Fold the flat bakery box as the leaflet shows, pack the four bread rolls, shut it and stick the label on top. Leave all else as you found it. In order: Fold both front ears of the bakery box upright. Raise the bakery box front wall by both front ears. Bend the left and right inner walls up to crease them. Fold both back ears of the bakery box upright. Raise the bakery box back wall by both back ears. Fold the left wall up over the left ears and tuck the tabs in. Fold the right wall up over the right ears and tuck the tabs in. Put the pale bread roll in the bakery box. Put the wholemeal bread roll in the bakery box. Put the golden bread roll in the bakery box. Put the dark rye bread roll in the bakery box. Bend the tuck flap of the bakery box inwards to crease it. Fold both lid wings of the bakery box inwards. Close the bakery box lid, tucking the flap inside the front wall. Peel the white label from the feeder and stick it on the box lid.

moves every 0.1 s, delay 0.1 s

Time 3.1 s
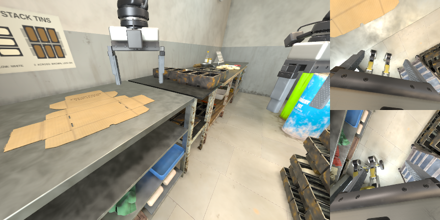C528 R577526308500600500599500515110e615489247 L484517333500600500599500515110e447479270 E492528

B537500500
B526500500
B515500500
B505500502
B500500513
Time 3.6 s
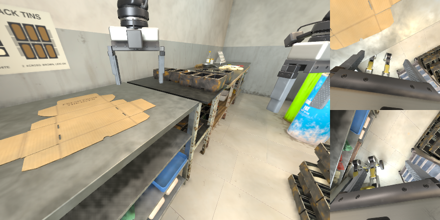C528 R577526308500600500599500515110e615489249 L484517333500600500599500515110e447479273 E492528

B499500525
R499500501 B500500528
R499500501 B500500518
R500500499
R501500499 B500500501
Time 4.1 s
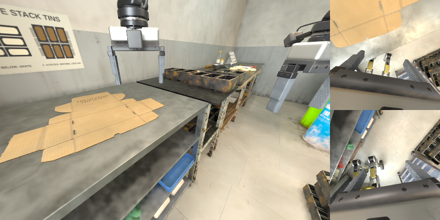C528 R576526308500600500599500515110e615489250 L484517333500600500599500515110e447479273 E492528

B501500503
B501500505
B500500507
B500500508
B500500510
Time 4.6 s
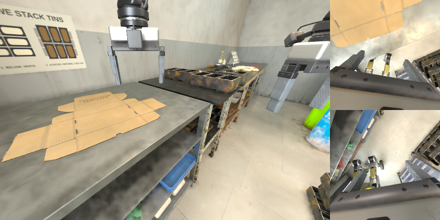C528 R577526308500600500599500515110e615489250 L484517333500600500599500515110e446479273 E492528

B500500511
B500500513
B500500514
B500500515
B500500515
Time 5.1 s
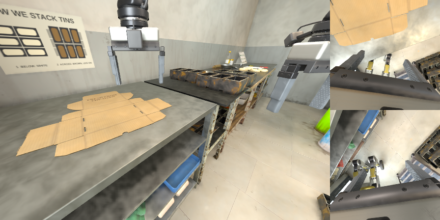C528 R577526308500600500599500515110e615489249 L484517333500600500599500515110e447479273 E492528

B500500516
B500500517
B500500517
B500500517
B500500518
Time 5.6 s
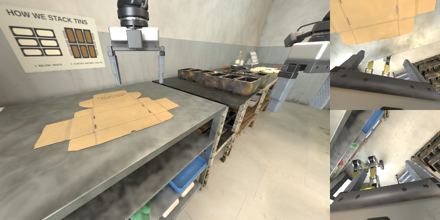C528 R577526308500600500599500515110e615489249 L484517333500600500599500515110e447479274 E492528

B500500518
B500500517
B500500516
B500500516
B500500515
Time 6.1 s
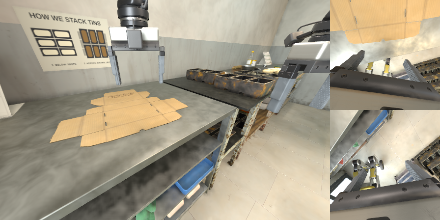C528 R577526308500600500599500515110e615489249 L484517333500600500599500515110e447479274 E492528

B500500514
B500500513
B500500512
B500500511
B500500510
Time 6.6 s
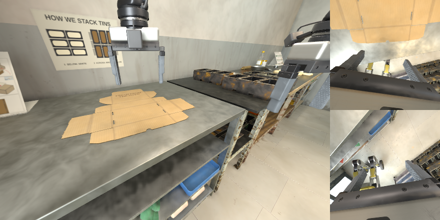C528 R577526308500600500599500515110e615489249 L484517333500600500599500515110e447479273 E492528

B500500508
B500500506
B500500504
B500500503
hold
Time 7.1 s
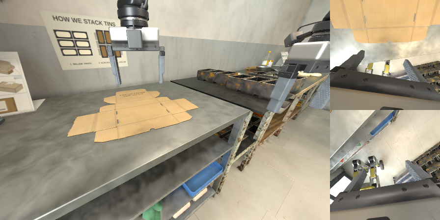C528 R577526308500600500599500515110e615489250 L484517333500600500599500515110e447479273 E492528

hold
B500500501
B500500502
B500500503
B500500504
B500500505
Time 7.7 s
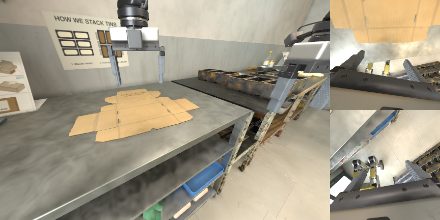C528 R577526308500600500599500515110e615489250 L484517333500600500599500515110e446479273 E492528

B500500505
B500500505
B500500506
B500500507
B500500508
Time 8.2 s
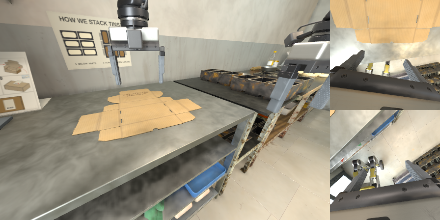C528 R577526308500600500599500515110e615489250 L484517333500600500599500515110e446479273 E492528

B500500508
B500500508
B500500508
B500500509
B500500509
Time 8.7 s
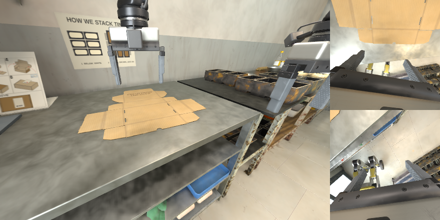C528 R577526308500600500599500515110e615489250 L484517333500600500599500515110e446479273 E492528

B500500509
B500500508
B500500508
B500500508
B500500508
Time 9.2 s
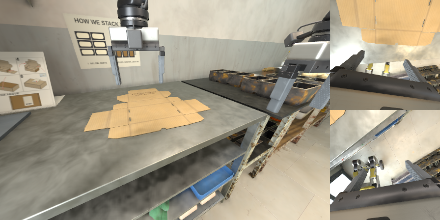C528 R577526308500600500599500515110e615489250 L484517333500600500599500515110e446479273 E492528

B500500508
B500500507
B500500507
B500500506
B500500505
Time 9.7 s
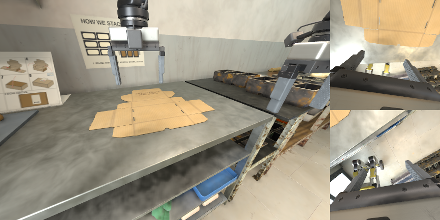C528 R577526308500600500599500515110e615489250 L484517333500600500599500515110e446479273 E492528

B500500504
B500500504
B500500503
B500500502
B500500502
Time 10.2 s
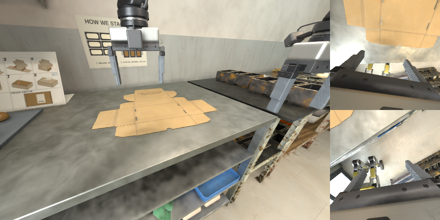C528 R577526308500600500599500515110e615489250 L484517333500600500599500515110e446479273 E492528

hold
hold
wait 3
Re501498500 Le498496500
R500501500 L500501500
Re503496500 Le496492500
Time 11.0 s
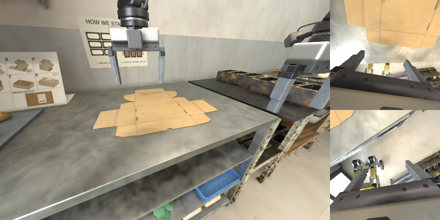C528 R577526308500600500599500515110e615489250 L484517333500600500599500515110e446479273 E492528

Re503495501 Le496490500
Re504494501 Le495488500
Re504494501 Le495489501
Re504493501 Le495487501
Re505492501 Le495486501
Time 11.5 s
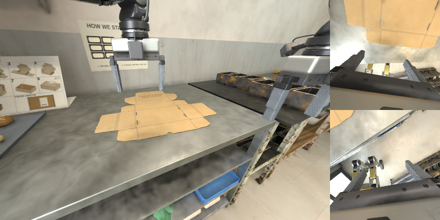C528 R577531308500600500599500515110e617491250 L484522333500600500599500515110e444479273 E492528

Re505491501 Le495485501
Re505490501 Le495484501
Re505490502 Le495483502
Re505490502 Le496483502
Re505490502 Le496483502
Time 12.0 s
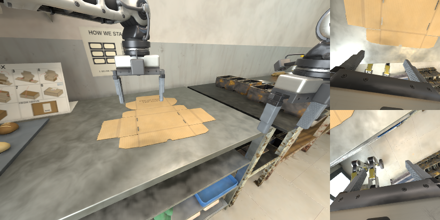C528 R577540308500600500599500515110e619495251 L484531333500600500599500515110e442479274 E492528

Re505490502 Le496483503
Re505489502 Le496483504
Re504488502 Le497483504
Re504488503 Le498483504
Re504489503 Le498484504
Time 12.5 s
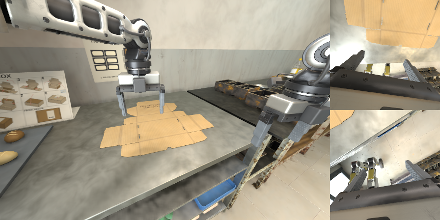C528 R577552308500600500599500515110e622501252 L484543333500600500599500515110e440482276 E492528

Re504489503 Le498485504
Re503489503 Le498485504
Re503488503 Le499485504
Re503488503 Le499485505
Re503487503 Le500485505
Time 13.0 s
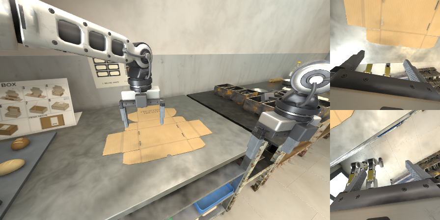C528 R577563308500600500599500514110e624506254 L483555333500600500599500515110e439485278 E492528

Re502487503 Le500485505
Re502487503 Le500486505
Re502486503 Le501486505
Re501486504 Le501486505
Re501486504 Le501486505
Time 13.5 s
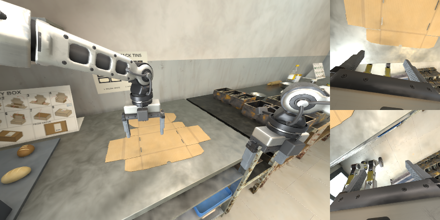C528 R577575308500600500599500515110e625510255 L484566333500600500599500515110e439488281 E492528

Re501487504 Le501488505
R500499500e500489503 L500499500e501490504
Re500491502 Le501493503
Re500492502 Le500494502
Re500493502 Le500495502
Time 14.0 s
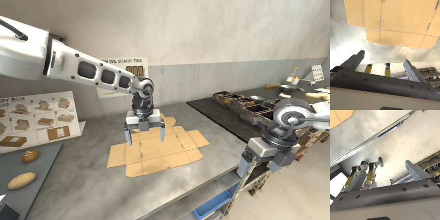C528 R577583308500600500599500515110e625512257 L484575333500600500599500515110e439491283 E492528

hold
Re500497501 Le501497501
R500499500 L500499500
hold
hold
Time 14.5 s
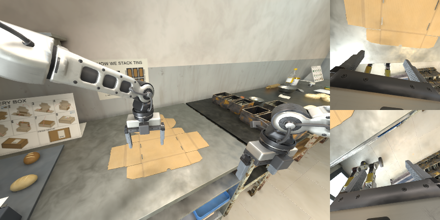C528 R577587308500600500599500515110e625513258 L483578333500600500599500515110e440492284 E492528

hold
E503502
E521516
E551539
E579562
E593572
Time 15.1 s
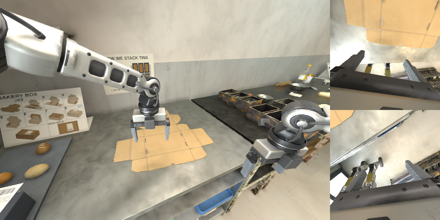C531 R583585302500600500600500507110e627512249 L492576334500600500600500507110e444491289 E496531

E585566
E558545
hold
hold
hold
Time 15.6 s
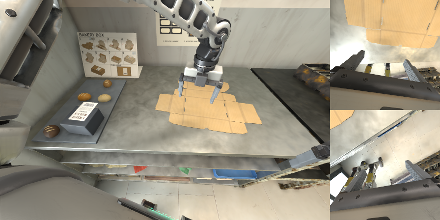C548 R605579270500600500595500468110e625506203 L533570334500600500595500468110e472485310 E518548

hold
hold
hold
R499488506500500500496 L494517506500498499496e492513512
R498476512500499500493 L487533512500497498493e483528524
R497471515 L484540515499496498500e479536526
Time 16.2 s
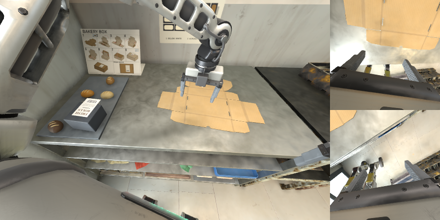C549 R605577270500600500594500467106e624504203 L533573335501600500595500468106e471487313 E519549

R497471515500499501497 L485539514499496498497e481537522
R498472513 L485539513500496498500e482536518
R498472514500499501496 L485539513500496498496e484534514
R498472514 L485539514500496498500e488530510
R498473513 L486536513500496499500e488531508
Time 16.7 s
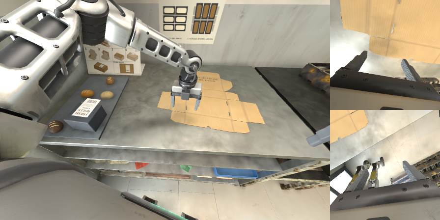C549 R604562277499600500595501469096e621493209 L525595342504600499597496475096e461507324 E519549

R499483508 L491522508500497499500
hold
L500499500500500500500
hold
hold
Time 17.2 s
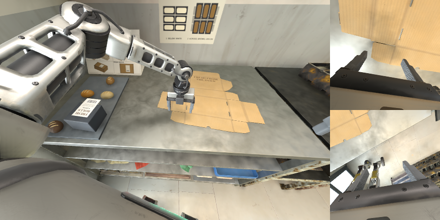C549 R603554281499600500595501469096e619489211 L521605346506600499598494479096e458515327 E519549

L500500501
hold
R502500500501501500500
R506500499501502501500
R510500498502504501500
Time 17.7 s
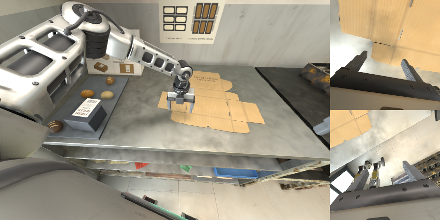C549 R604555281499600501595501468096e619489211 L521605346506600499598494479096e458515326 E519549

R514501498503506502500e502506488
R517502497503507503500e502507486
R520503495504508504500e504513484
R522506494504510504500e505518483
R522509494504510505500e505521483
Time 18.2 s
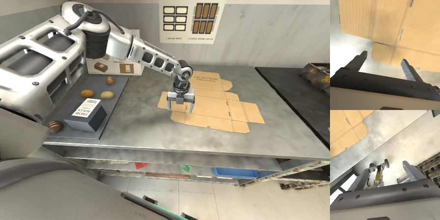C549 R613556279493599507590509457096e621494204 L521605346506600499598494479096e458516326 E519549

R522512495504510506500e506525484
R521515496504510508500e506527485
R518520497504510509500
R514524499504509509500e505533490
R509528502504507509500e505537494
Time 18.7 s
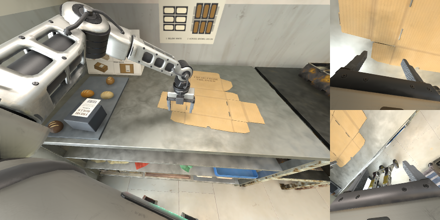C549 R623563277483597517579524443096e624508196 L521605346506600499598494479096e458516327 E519549

R504531507503505510500e506539502
R498533513502504510500
R491534517501502510500e505538515
R485534522500499509500e503536520
R480531527500496507500e502532527
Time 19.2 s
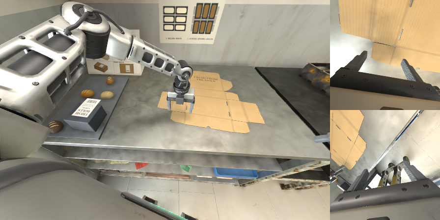C549 R623582283465591524566542438096e627529198 L521605346506600499598494479096e458515327 E519549

R476529530500494505500e501527532
R473526532499492504500e500521537
R471521534499491502500e499514541
R470517534499490499500e497509542
R471513532499489496500e495505543
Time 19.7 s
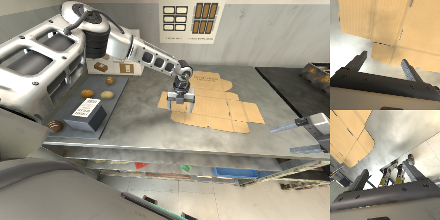C549 R610595298455588517570547446096e627543217 L521605346506600499598494479096e458515326 E519549

R474509530498489494500e494498542
R478506529498489493500e493491540
R483502527499489491500e491489540
R487499524499490489500e490487536
R490498522500491489500e490483533
